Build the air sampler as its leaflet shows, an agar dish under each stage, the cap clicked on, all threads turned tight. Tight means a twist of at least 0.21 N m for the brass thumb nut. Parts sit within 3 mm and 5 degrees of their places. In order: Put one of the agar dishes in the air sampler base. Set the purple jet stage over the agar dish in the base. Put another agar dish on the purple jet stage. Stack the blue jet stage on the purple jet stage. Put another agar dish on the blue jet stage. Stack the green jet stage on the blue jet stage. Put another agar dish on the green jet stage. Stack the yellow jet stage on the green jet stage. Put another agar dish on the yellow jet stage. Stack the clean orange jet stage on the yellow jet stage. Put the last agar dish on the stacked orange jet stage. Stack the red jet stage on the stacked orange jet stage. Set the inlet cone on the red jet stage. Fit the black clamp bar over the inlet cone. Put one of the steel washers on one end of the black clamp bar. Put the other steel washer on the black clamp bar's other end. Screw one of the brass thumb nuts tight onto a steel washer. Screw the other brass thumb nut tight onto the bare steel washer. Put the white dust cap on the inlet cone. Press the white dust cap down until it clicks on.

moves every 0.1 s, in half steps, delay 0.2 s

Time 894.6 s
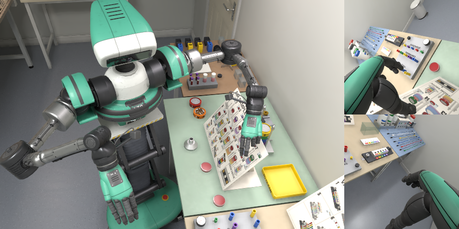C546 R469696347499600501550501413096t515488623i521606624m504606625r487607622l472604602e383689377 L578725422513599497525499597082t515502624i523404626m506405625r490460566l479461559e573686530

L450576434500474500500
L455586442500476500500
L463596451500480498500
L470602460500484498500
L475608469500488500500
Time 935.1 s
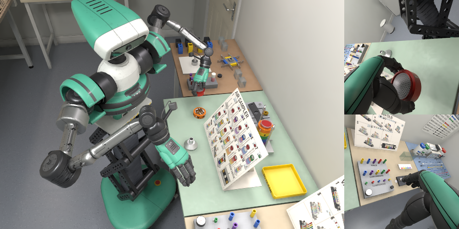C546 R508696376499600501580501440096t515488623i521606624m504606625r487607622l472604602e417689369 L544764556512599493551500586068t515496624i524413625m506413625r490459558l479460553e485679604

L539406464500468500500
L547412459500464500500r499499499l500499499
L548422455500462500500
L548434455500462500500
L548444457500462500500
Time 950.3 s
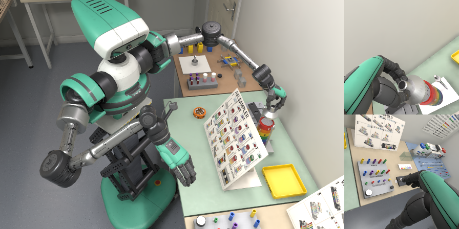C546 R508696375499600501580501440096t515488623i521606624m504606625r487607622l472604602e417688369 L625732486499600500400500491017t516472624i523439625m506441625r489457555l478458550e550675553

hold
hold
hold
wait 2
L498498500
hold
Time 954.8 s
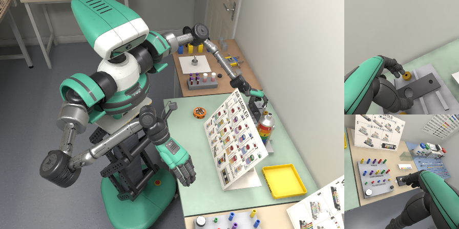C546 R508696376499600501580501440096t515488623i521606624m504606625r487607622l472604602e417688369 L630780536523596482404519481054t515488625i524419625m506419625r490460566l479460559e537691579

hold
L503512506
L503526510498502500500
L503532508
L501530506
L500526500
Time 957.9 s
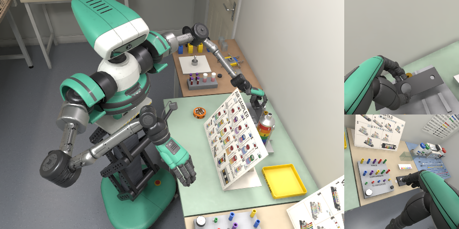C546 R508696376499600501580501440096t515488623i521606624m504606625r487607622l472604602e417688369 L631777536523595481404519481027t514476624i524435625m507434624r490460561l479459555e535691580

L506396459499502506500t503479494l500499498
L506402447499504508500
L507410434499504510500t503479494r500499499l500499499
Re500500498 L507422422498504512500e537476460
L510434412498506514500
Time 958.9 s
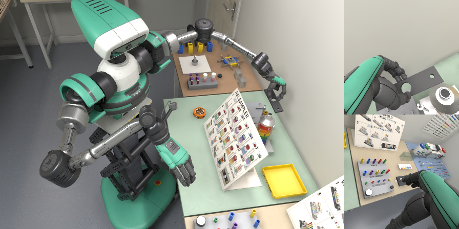C546 R508696375499600501580501440096t515488623i521606624m504606625r487607622l472604602e417688369 L633732503501597476401499488027t515476624i524434625m506433625r490458556l478458551e544680568

L504518457499502506500t503486496i499506498m500506498
L501516482
Lt502485496
hold
hold
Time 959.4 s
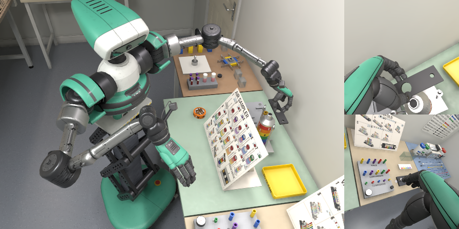C546 R508697375499600501580501440096t515488623i521606624m504606625r487607622l472604602e417688369 L634734486492597475401489490028t516476624i524434625m507434625r490457556l478458551e550679554

L498476500
L493452497
L475434492
L451430485e491476520
L426444476500502502500t502484496e486474526
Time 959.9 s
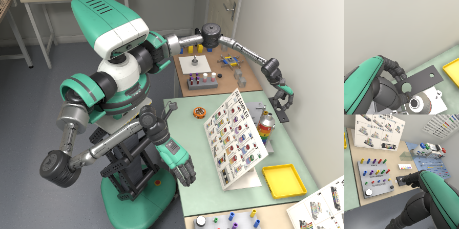C546 R508697375499600501580501440096t515488623i521606624m504606625r487607622l472604602e417688369 L634729486492597475401490490028t516476624i524434625m507434625r490457556l478458551e550678555

L407468469t502482495i499507498m499507498
L396490466t502479494i499508498m499508497
L394500465
L394510465t502477494i499510498m500510497
L394514465
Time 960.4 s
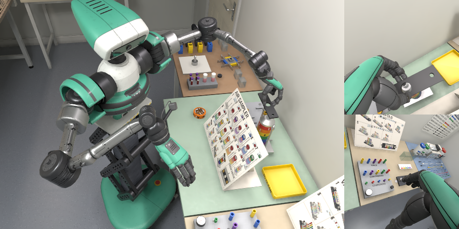C546 R508696375499600501580501440096t515488623i521606624m504606625r487607622l472604602e417689369 L613718479492596475401490491027t516476624i524434625m506434625r490457556l478458551e547674562

L394520465499502504500
L394526467e501496496
L398534468e505494489
L400540468e509496479
L405552469t502480494i498508498m499508497
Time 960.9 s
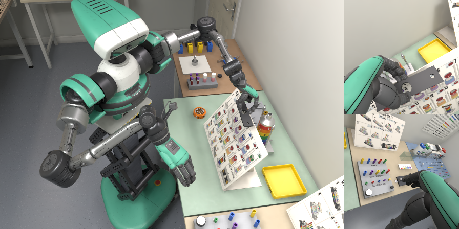C546 R508696376499600501580501440096t515488623i521606624m504606625r487607622l472604602e417688369 L585722470491596474401489491027t516476625i524435626m507434625r490457556l478458551e546674564

L411558470t502483495i499506498m499507498
L417566471
L424574475
L432582479501500504500e517514447
L441590482
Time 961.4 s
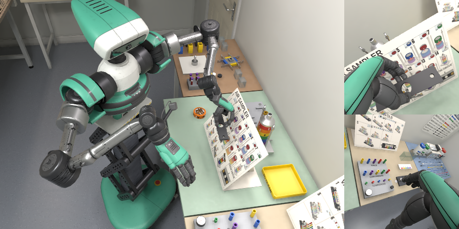C546 R508696375499600501580501440096t515488623i521606624m504606625r487607622l472604602e417688369 L561737461491596474401488492027t516476624i524434625m506434625r490457556l478458551e550675555

L451596485t502482495i499507498
L460598486t502480494i499508498m500509497
L468604490t503478494i498509498e507548452
L475604495498502500500t503477493i498510497m500510496e502548457
L483598496
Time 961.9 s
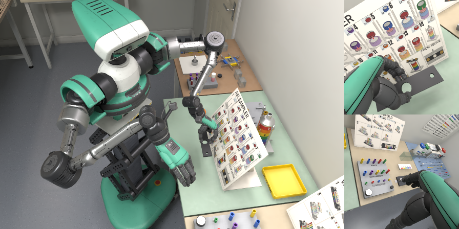C546 R508696375499600501580501440096t515488623i521606624m504606625r487607622l472604602e417689369 L546762456489596475401487492027t516476624i524434625m506433625r490457556l478458551e554684541

L490592497e495564482
L496568499e493556491
L498550502
L500532502
L500518500
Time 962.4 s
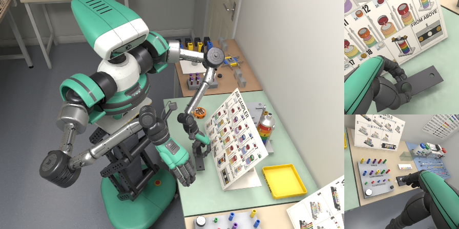C546 R508696375499600501580501440096t515488623i521606624m504606625r487607622l472604602e417688369 L541787454489596474401487492027t516476624i523435625m507434625r490457556l478458551e553698533

L500510500t502480494i500507498m499508497
L500508500t502484496i500506499m499506498
Lt502483496
hold
Lt501481494i499507498m500507498
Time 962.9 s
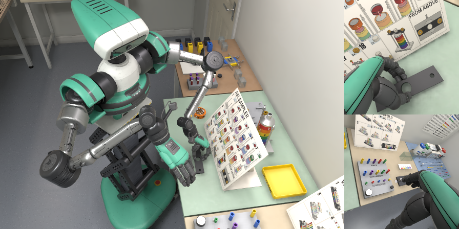C546 R508696375499600501580501440096t515488623i521606624m504606625r487607622l472604602e417689369 L541793454489596474401487492027t516476624i524435625m506434625r490457556l478458551e553701532

hold
Lt501485497i499505499m500505499
Lt501495500i500502500m500502500
L500500500t501500500i500499500m500499500
Lt500501500i500498500
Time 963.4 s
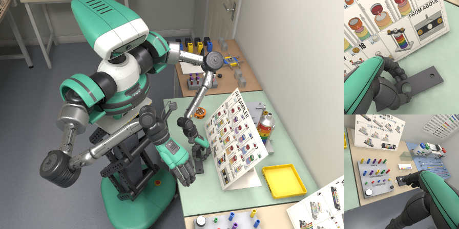C546 R508696375499600501580501440096t515488623i521606624m504606625r487607622l472604602e417689369 L541793454489596474401487492027t516476624i524435625m506434625r490457556l478458551e553702531

Lt500502500i500497500m500497500
Lt500503500i500497500m500497500
Lt500505500i500493500m500493501r500501501l500501501
Lt499509500i500488500m500485501r500501502l500500503
Li500489500m499482501r500502506l500501504
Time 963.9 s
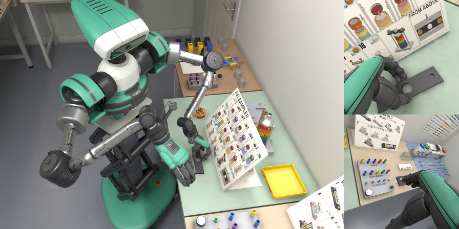C546 R508696375499600501580501440096t515488623i521606624m504606625r487607622l472604602e417689369 L541793454489596474401487492032t516479625i524432626m506433624r490457556l478458551e553702531

Lm499482501r500501504l501503504
Lm500486501r500501507l501502505
Lm500489501
Lm500491501r500501503
L502502502r500500502l500500501
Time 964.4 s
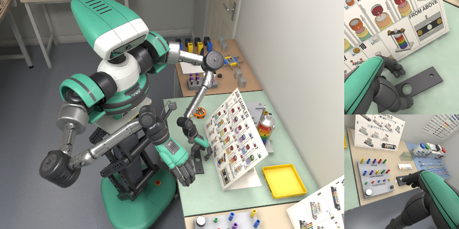C546 R508696375499600501580501440096t515488623i521606624m504606625r487607622l472604602e417689369 L541792454489596474401487492055t515488625i524419626m506417624r490459562l478461557e553701531

L502502500502500500500m500494502
L499502494510498497500
L496500486517498492500m500497502
L495502480523500489500m500499502
L495502479526500486500m500501501e490502427
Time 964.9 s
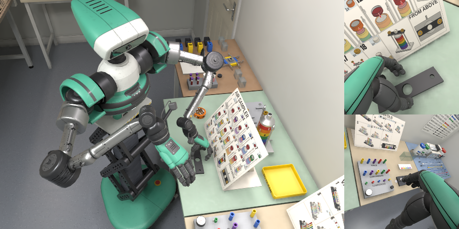C546 R508696376499600501580501440096t515488623i521606624m504606625r487607622l472604602e417689369 L541792454491597477401489491057t515488625i524419626m506413625r490459566l478461559e553701529

L493502479526500486500m500505500
L495502482522502487500m500506499
L497506490m500506499
L498506498504500497500
L500504502
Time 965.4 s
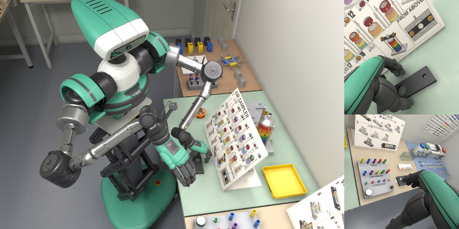C546 R508697375499600501580501440096t515488623i521606624m504606625r487607622l472604602e417689369 L540793450503600499400502490056t515488625i524419626m506415626r490459566l478461559e550703512

hold
hold
hold
Lt499496500i500505500m500505500
hold
Li500505500m500505500
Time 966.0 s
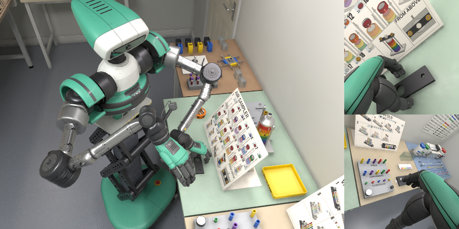C546 R508696375499600501580501440096t515488623i521606624m504606625r487607622l472604602e417689369 L540793450503600501401503490054t515488625i524419626m506419626r490459566l478461559e549704511

Lt500496500i500506500m500506500
Lt500496500i500506500m500506500
Lt500495500i500506500m500506500
Lt500495500i500506500m500506500
Lt500494500i500506500m500506500
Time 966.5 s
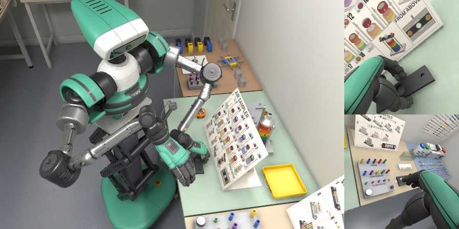C546 R508696375499600501580501440096t515488623i521606624m504606625r487607622l472604602e417689369 L540793450503600500401503491043t515486625i524429626m506429626r490459566l478461559e549704511

Lt500493500i500507500m500506500
Lt500493499i499503499m500502499
Lt501484497i499506498m500505497r500500497l501500498
Lt502476495i498509497m500508496
L500500502t502475495i499510497m500509496r500500497l501499497
L500494502t502475494i498513496m500511496r500500497
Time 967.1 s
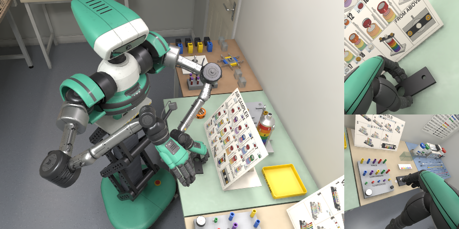C546 R508696375499600501580501440096t515488623i521606624m504606625r487607622l472604602e417689369 L540793450503600500401503491036t515484625i524434626m506433625r490459565l479461559e549704511

L502484500l500500498
L502472500t501478495i499512497m499509497r500500497l500500498
L500472500i499510497m499512495l500500498
L500484500t503480496i499511497r499500497l500499498
hold
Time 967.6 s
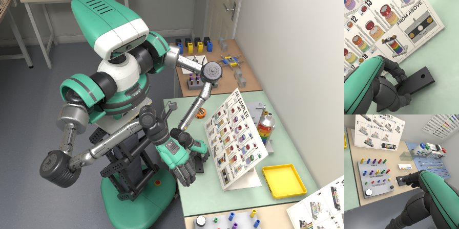C546 R508696375499600501580501440096t515488623i521606624m504606625r487607622l472604602e417689369 L540790450504600500401504490030t514480624i523436625m507433626r491460561l479460555e550702512

Lr500499498l500499498
hold
L500486500
L500466500t503479495r500499499l500499499e507474505
L502440502
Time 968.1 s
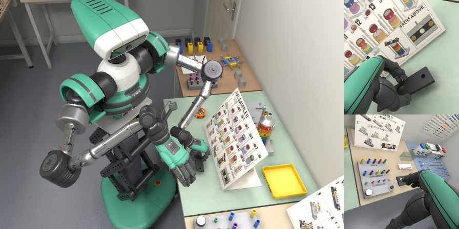C546 R508696375499600501580501440096t515488623i521606624m504606625r487607622l472604602e417689369 L540788450504600501401504490030t514480624i524436626m506433626r490459557l478459552e550701512

L507420503
L511406505t504479495r499499499
L517398506e510444529
L525394508502500498500e509440533
L534396509e505448538
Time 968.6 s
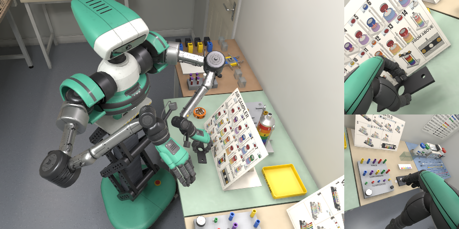C546 R508696375499600501580501440096t515488623i521606624m504606625r487607622l472604602e417688369 L542768450504600500401504490030t515480624i524436626m506433626r490458556l478458551e553692517

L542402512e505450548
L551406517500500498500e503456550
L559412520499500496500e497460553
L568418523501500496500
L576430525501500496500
